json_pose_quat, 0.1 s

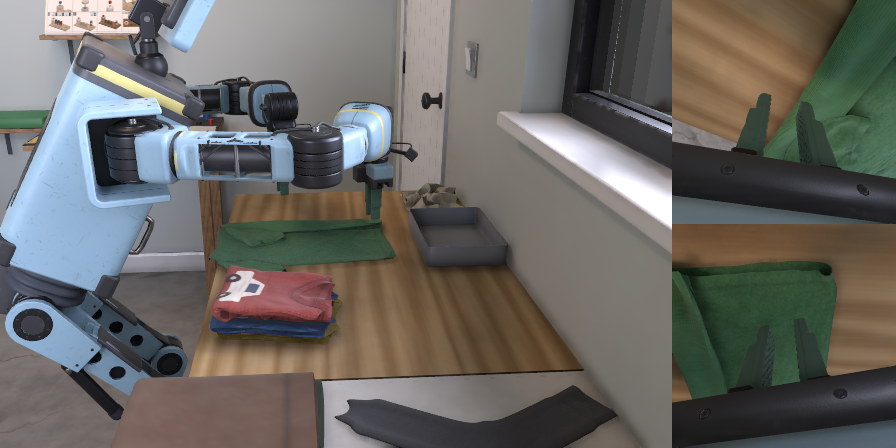R 572 -179 96, 0 1 -100, -1 -100 -1, 20. L 424 65 93, -1 1 -100, -1 -100 -1, 25. Base. Camera 37 -1469 602, 30 88 -36, 94 -33 0
{"right": {"position": [0.572, -0.179, 0.096], "rotation": [0.003, -1.000, 0.006, 0.002], "gripper": 0.020}, "left": {"position": [0.424, 0.065, 0.093], "rotation": [0.005, -1.000, 0.003, 0.006], "gripper": 0.025}, "base": [0.000, 0.000, 0.000]}

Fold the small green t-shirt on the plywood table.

{"right": {"position": [0.546, -0.200, 0.096], "rotation": [0.003, -1.000, -0.016, 0.002]}, "left": {"position": [0.456, 0.078, 0.093], "rotation": [0.004, -1.000, -0.019, 0.006]}}
